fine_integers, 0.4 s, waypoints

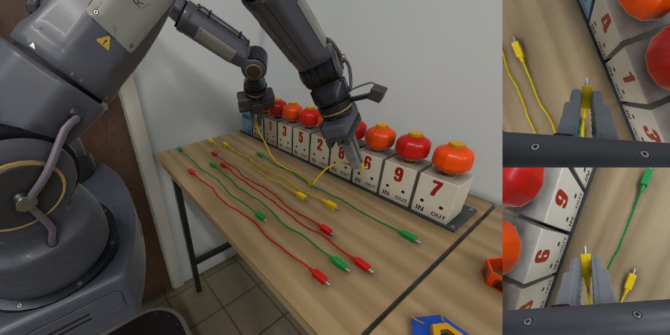R 631 -206 107, 31 -28 -91, -89 -42 -18, 11. L 635 188 106, 26 39 -89, 89 -45 6, 11. Base. Camera 141 -516 379, 49 74 -46, 82 -57 -5
63141,-20608,10669,25112,-16636,6554,1080,63489,18790,10581,-24362,-15248,-6440,1080,0,0,0

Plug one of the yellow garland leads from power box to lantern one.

63131,-3966,10620,29124,-12266,7072,0,63452,24410,10526,-27025,-10134,-6720,11,4,1,1
